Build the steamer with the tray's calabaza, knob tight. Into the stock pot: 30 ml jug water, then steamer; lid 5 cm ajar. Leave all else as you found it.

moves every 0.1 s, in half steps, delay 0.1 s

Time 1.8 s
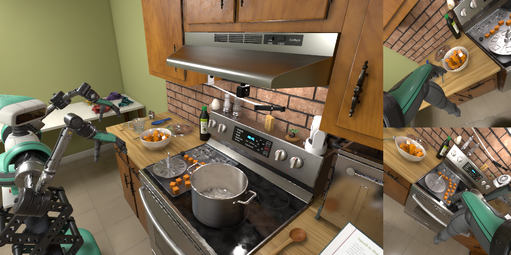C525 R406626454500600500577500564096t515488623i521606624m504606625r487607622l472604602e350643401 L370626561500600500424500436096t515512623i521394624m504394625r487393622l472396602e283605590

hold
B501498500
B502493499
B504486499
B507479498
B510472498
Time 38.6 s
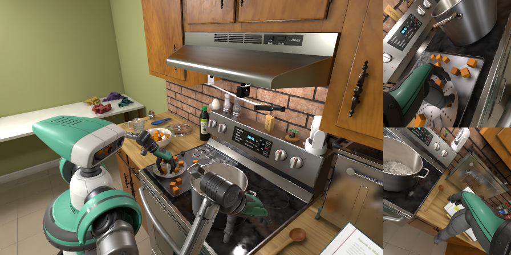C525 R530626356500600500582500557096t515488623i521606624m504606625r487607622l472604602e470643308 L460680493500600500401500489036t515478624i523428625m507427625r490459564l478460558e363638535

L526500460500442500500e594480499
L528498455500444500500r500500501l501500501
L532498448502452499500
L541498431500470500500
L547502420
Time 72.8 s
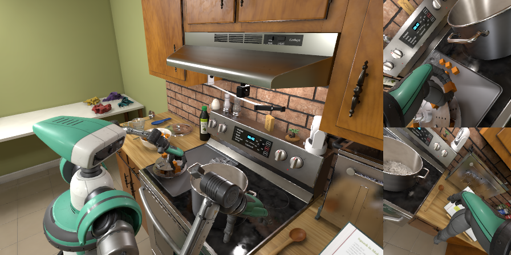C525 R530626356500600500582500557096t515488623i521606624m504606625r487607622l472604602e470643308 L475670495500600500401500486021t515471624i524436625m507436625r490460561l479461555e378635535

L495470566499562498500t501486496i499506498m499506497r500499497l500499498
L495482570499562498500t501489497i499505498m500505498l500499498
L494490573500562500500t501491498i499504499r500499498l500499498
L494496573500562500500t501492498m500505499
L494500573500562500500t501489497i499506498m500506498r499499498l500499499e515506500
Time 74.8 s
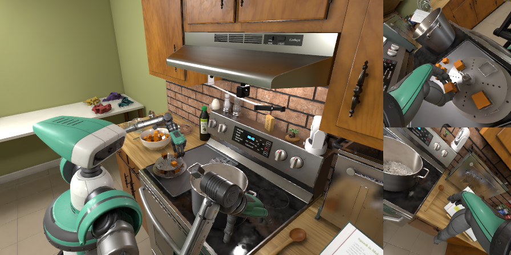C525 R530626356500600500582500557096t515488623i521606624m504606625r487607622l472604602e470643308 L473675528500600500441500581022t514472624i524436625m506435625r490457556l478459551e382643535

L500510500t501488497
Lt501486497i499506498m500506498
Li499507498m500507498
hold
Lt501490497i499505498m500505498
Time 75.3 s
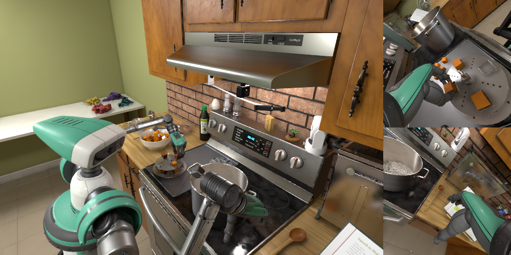C525 R530626356500600500582500557096t515488623i521606624m504606625r487607622l472604602e470643308 L473676528500600500441500581022t514472624i524436625m507435625r490457556l478459551e382644535

L498502501t500497499i500502499m500502499
L498504501t500501500i500499500m500499500
Lt500501500i500498500m500498500
L500498500t500501500i500498500m500498500
L500482500t500502500i500497500m500497500
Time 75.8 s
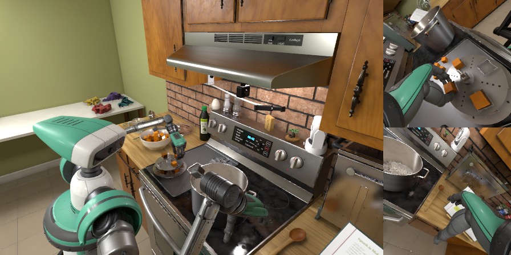C525 R530626356500600500582500557096t515488623i521606624m504606625r487607622l472604602e470643308 L472677528500600500441500581026t514474624i524434625m507433625r490457556l478459551e381644535

L504466494499502498500t500505500i500494500m500495500r500501501l500501501
L521462469501510497500m500495500r500503503l500501504e524482496
L544472441502520495500t501503500r500502506l500501503e546482490
L560484418504528494500l501501506
L567498410502530495500r500500503l501501504
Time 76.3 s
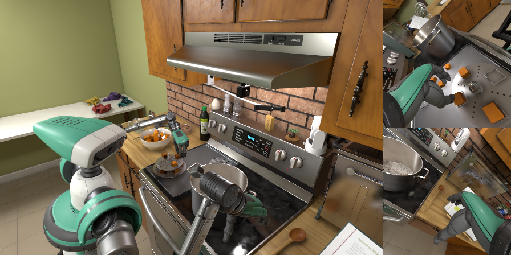C525 R530626356500600500582500557096t515488623i521606624m504606625r487607622l472604602e470643308 L480670518503600501452501587036t515479624i524428625m507428625r490460561l478460555e390641533

L566510409501532493500r500500502l501501504
L563524412503532492500r500500502l500500502
L558540419503530492500r500500502e566512466
L551554429503528492500r500500502e560514467
L533554452502520495500r500500502
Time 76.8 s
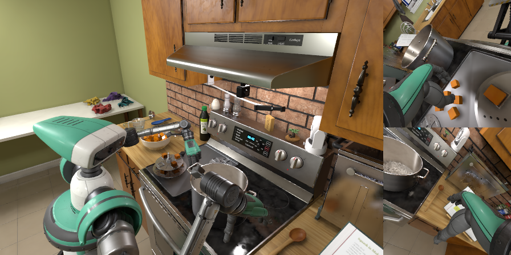C525 R530626356500600500582500557096t515488623i521606624m504606625r487607622l472604602e470643308 L496677496509600502477500597036t515479624i524428625m507428625r490460564l478461559e409644524

L517544475501510497500
L506522493
hold
L498498501
hold
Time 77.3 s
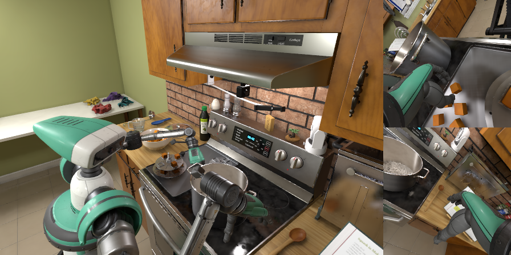C525 R530626356500600500582500557096t515488623i521606624m504606625r487607622l472604602e470643308 L499683493510599502482500598036t515479624i524428625m507428625r490460566l478461559e411646522

hold
L500514500500504500500
L500528500500506500500
L499536498500506500500
L499532498
L500520500
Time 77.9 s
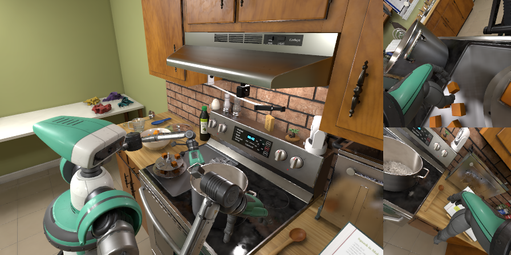C525 R530626356500600500582500557096t515488623i521606624m504606625r487607622l472604602e470643308 L499689493510599501485500599036t515479624i524428625m507428625r490460566l478461559e412649522

hold
hold
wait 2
L500502500t500497500i500502500m500503500
L500504500t500495500i500504500m500505500
Li500504500m500505500
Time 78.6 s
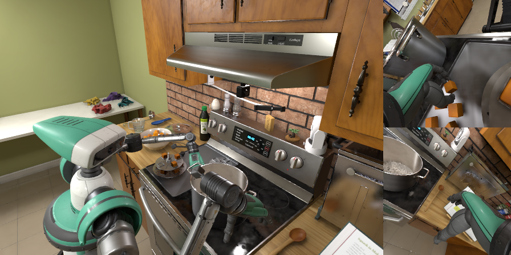C525 R530626356500600500582500557096t515488623i521606624m504606625r487607622l472604602e470643308 L499691493510599502485500599033t515477624i524429625m507429625r490460566l478461559e412650522

Lt500496500i500504500m500505500
Lt500496500i500504500m500504500
L499496498t500501500i500499500m500501500
L499480498t501489497i499504499m499505498r500500499l501500499
L495460502500498500500t502478493i498510497m499510496r500500497l501500497
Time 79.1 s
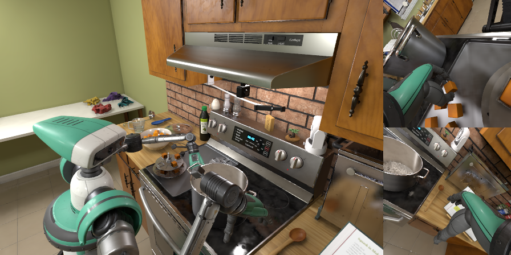C525 R530626356500600500582500557096t515488623i521606624m504606625r487607622l472604602e470643308 L499690493510599502485500599024t515473624i524433625m506435625r490460566l479461559e412650522

L472436511500486500500t502473490i498513496m499513494e465472525
L445424520500472500500t502476491r500500497l501500497e432464544
L425420529500460500500i499513496m500513494r500500497
L414428532500456500500t502477492m500513495l500500498
L406440534500456500500t502478492m499512495r500500497l500500498
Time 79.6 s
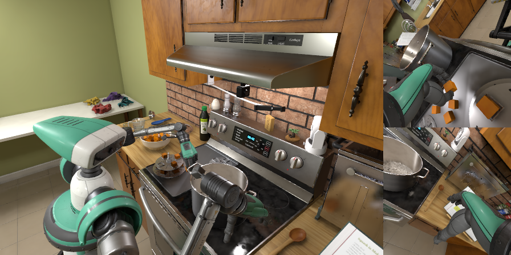C525 R530626356500600500582500557096t515488623i521606624m504606625r487607622l472604602e470643308 L485672498510599505461500592021t515470624i524434625m507435625r490460561l479461555e394642532

L402454535498458501500t501480493i498511497m499511496l500500498
L396472538498470501500t501482494i499509497m499510496r500499497l500499498
L394490541498484501500t501483495i499509498m500509497l500499498
L394508541499494503500t501484496i499508498e385502497
L401520538t501485496r500499499l500499499e398496489
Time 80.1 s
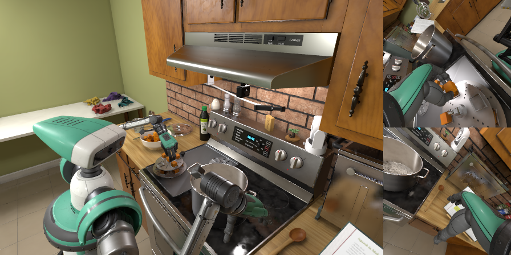C525 R530626356500600500582500557096t515488623i521606624m504606625r487607622l472604602e470643308 L459666508510599506440501580021t515471624i524435625m506435625r490459557l479459552e363641535

L436532524t501486496i499507498m499508497l500499499e432502489
L474538510t501487496i499506498m499507497r499499499
L496530502i499506499r499499499
Lr500498499
Lt501485495i499507498
